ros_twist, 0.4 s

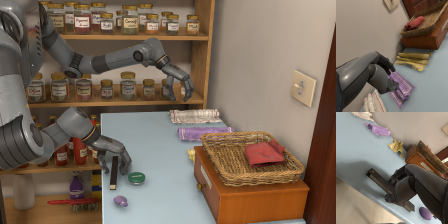R 359 -90 21, 8 0 -100, 100 6 8, 33, tips 17 22 123, 26 71 125, 6 71 124, -15 72 121. L 621 150 182, 12 -7 -99, -89 44 -14, 32, tips 17 -22 123, 26 -71 125, 6 -71 124, -15 -71 121. Base. Camera 342 -1144 630, 17 92 -36, 99 -16 4

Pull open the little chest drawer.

right_twist: {linear: {x: 0.000, y: 0.000, z: 0.047}, angular: {x: 0.00, y: 0.00, z: 0.00}}
right_gripper: {position: 0.033}
right_thumb: {thumb_x: 0.000, thumb_y: 0.000, thumb_z: 0.000}
right_index: {index_x: 0.000, index_y: 0.000, index_z: 0.000}
right_middle: {middle_x: 0.000, middle_y: 0.000, middle_z: 0.000}
right_ring: {ring_x: 0.000, ring_y: 0.000, ring_z: 0.000}
left_twist: {linear: {x: 0.000, y: 0.000, z: 0.000}, angular: {x: 0.00, y: 0.00, z: 0.00}}
left_gripper: {position: 0.032}
left_thumb: {thumb_x: 0.000, thumb_y: 0.000, thumb_z: 0.000}
left_index: {index_x: 0.000, index_y: 0.000, index_z: 0.000}
left_middle: {middle_x: 0.000, middle_y: 0.000, middle_z: 0.000}
left_ring: {ring_x: 0.000, ring_y: 0.000, ring_z: 0.000}
cmd_vel: {linear: {x: 0.000, y: 0.000}, angular: {z: 0.000}}
